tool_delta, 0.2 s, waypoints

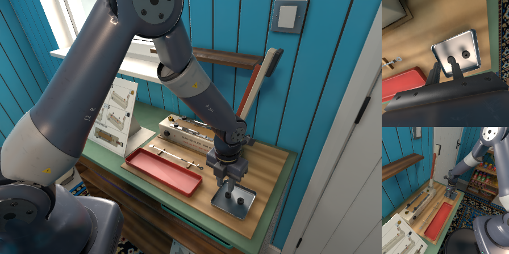R 75 546 437, 0 100 0, 77 0 -63, 28. Base. Camera 600, -3 59 81, 100 6 0

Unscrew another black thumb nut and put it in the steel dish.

R515462485500500532500 B500500500
